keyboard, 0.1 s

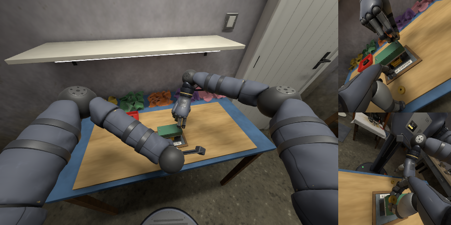R 69 430 374, -1 100 0, -37 -1 -93, 17, tips 15 31 124, 24 62 125, 6 62 125, -10 43 56, -22 41 51. L -1 507 246, 0 100 0, 22 0 -98, 68, tips 15 -5 124, 24 -88 126, 7 -88 126, -10 -40 66, -22 -40 59. Base. Head -2 43. Camera 566, 0 69 73, 100 0 0

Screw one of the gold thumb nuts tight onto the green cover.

R> a5 w2 q8 x15
